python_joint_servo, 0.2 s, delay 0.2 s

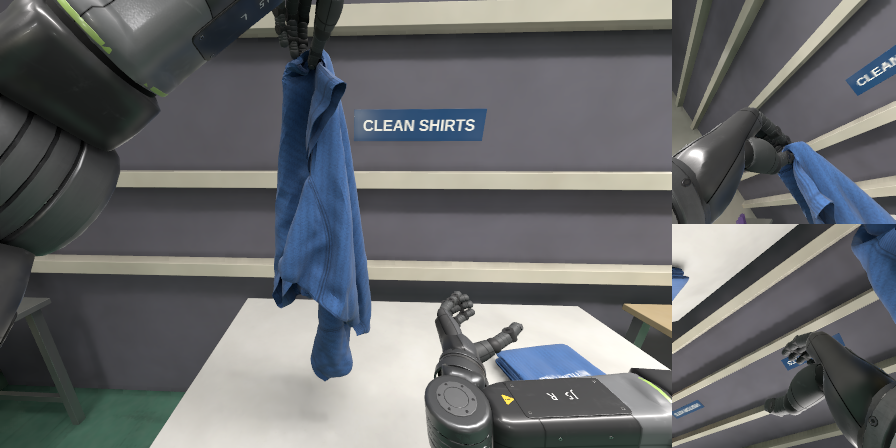R joints 92 41 -102 130 -4 -115 -12, 478 -255 424, 46 -85 24, 88 40 -27, 73, tips 15 3 125, 21 91 125, 4 91 125, -12 92 122, -27 93 108. L joints 138 3 -75 56 -141 93 -127, 521 62 861, 72 26 -64, -60 -22 -77, 1, tips 14 -37 125, 22 -53 127, 2 -53 128, -12 -47 122, -28 -49 109. Torso joints 385. Base. Head 3 17. Camera 86 3 723, 95 5 -30, 5 -100 0
right.servo_j([1.607, 0.713, -1.783, 2.260, -0.061, -2.007, -0.204])
right.gripper.move(0.073)
right.move_thumb(0.015, 0.003, 0.125)
right.move_index(0.021, 0.091, 0.125)
right.move_middle(0.004, 0.091, 0.125)
right.move_ring(-0.012, 0.092, 0.122)
right.move_little(-0.027, 0.093, 0.108)
left.servo_j([2.417, 0.058, -1.305, 0.970, -2.460, 1.630, -2.214])
left.gripper.move(0.001)
left.move_thumb(0.014, -0.037, 0.125)
left.move_index(0.022, -0.053, 0.127)
left.move_middle(0.002, -0.053, 0.128)
left.move_ring(-0.012, -0.047, 0.122)
left.move_little(-0.028, -0.049, 0.109)
torso.move(0.385)
base.move(0.000, 0.000, 0.000)
head.move(0.052, 0.298)

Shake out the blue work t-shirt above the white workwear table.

right.servo_j([1.162, 0.503, -1.467, 2.203, -0.555, -2.022, -0.733])
right.move_thumb(0.015, 0.002, 0.125)
left.servo_j([2.417, 0.060, -1.305, 0.975, -2.461, 1.634, -2.210])
left.gripper.move(0.000)
left.move_thumb(0.022, -0.083, 0.098)
left.move_index(0.018, -0.024, 0.112)
left.move_middle(0.005, -0.036, 0.118)
left.move_little(-0.028, -0.050, 0.109)
